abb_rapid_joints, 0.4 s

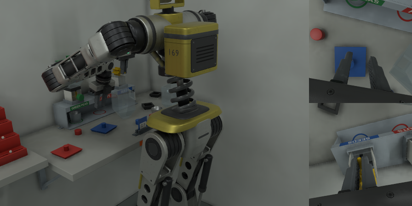R joints 80 34 -84 75 77 -81 -144, 566 -191 202, 15 2 -99, -10 100 0, 7. L joints 58 25 -81 103 44 -89 81, 435 59 113, 29 3 -96, 10 -100 0, 30. Torso joints 460. Base. Camera -812 870 610, 70 -64 -32, -69 -73 -4
T_ROB_R: MoveAbsJ [79.9,33.6,-84.1,75.3,76.7,-80.7,-143.7], vmax, fine, tool0;
T_ROB_R: g_MoveTo 6.6;
T_ROB_L: MoveAbsJ [57.6,24.7,-81.2,103.0,43.7,-88.6,81.5], vmax, fine, tool0;
T_ROB_L: g_MoveTo 30.4;
Set_torso [460.0];
Set_base [0.0,0.0,0.0];

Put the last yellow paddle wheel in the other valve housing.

T_ROB_R: MoveAbsJ [79.6,33.8,-84.2,75.9,76.5,-80.6,-143.2], vmax, fine, tool0;
T_ROB_R: g_MoveTo 0.3;
